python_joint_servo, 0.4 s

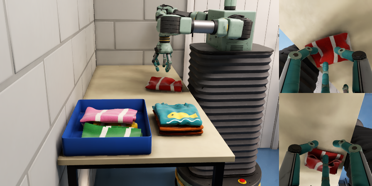R joints 102 44 -110 134 -119 89 92, 359 -181 109, 1 1 -100, -87 49 0, 46, tips 0 -31 147, 27 16 146, -27 16 146. L joints 94 14 -97 115 -122 108 58, 385 24 124, 0 10 -99, 99 -13 -2, 49, tips 0 35 146, 27 -16 146, -27 -16 146. Torso joints 326. Base. Camera 652 1603 506, -8 -95 -31, -100 8 1
right.servo_j([1.780, 0.768, -1.926, 2.345, -2.078, 1.560, 1.613])
right.gripper.move(0.046)
right.move_thumb(0.000, -0.031, 0.147)
right.move_index(0.027, 0.016, 0.146)
right.move_middle(-0.027, 0.016, 0.146)
left.servo_j([1.645, 0.248, -1.688, 2.003, -2.130, 1.885, 1.013])
left.gripper.move(0.049)
left.move_thumb(0.000, 0.035, 0.146)
left.move_index(0.027, -0.016, 0.146)
left.move_middle(-0.027, -0.016, 0.146)
torso.move(0.326)
base.move(0.000, 0.000, 0.000)

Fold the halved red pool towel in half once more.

right.gripper.move(0.047)
right.move_index(0.027, 0.015, 0.146)
left.servo_j([1.619, 0.377, -1.639, 2.049, -2.162, 1.895, 1.214])
left.gripper.move(0.060)
left.move_thumb(0.000, 0.038, 0.147)
left.move_index(0.033, -0.019, 0.147)
left.move_middle(-0.033, -0.019, 0.147)
